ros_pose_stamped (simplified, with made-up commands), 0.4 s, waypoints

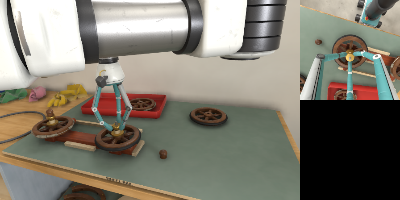R 411 -180 103, 0 0 -100, 25 97 0, 25, tips 0 -19 199, 17 9 199, -16 9 199. Base. Camera -73 -492 415, 86 34 -38, 35 -94 -6
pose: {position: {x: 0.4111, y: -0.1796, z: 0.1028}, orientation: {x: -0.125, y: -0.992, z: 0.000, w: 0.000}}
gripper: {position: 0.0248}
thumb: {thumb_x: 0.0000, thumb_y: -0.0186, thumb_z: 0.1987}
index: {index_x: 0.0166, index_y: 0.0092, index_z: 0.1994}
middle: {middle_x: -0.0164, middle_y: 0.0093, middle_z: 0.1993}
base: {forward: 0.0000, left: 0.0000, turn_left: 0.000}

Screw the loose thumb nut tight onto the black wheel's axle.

pose: {position: {x: 0.4111, y: -0.1797, z: 0.1027}, orientation: {x: 0.134, y: -0.991, z: -0.001, w: 0.001}}
gripper: {position: 0.0296}
thumb: {thumb_x: 0.0000, thumb_y: -0.0209, thumb_z: 0.1988}
index: {index_x: 0.0188, index_y: 0.0103, index_z: 0.1992}
middle: {middle_x: -0.0179, middle_y: 0.0106, middle_z: 0.1997}
base: {forward: 0.0000, left: 0.0006, turn_left: 0.000}
